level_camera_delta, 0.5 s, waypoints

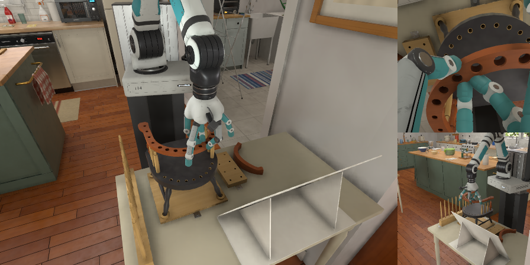R 15 384 497, 0 100 -1, -72 1 70, 15, tips 0 -18 146, 89 -28 145, 8 12 145, -7 12 146, -89 -29 145. Base. Camera 662, 0 58 82, 100 0 0

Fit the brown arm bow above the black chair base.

R501520500504503501485t500528481i500500500m499475486r500477488l500500500
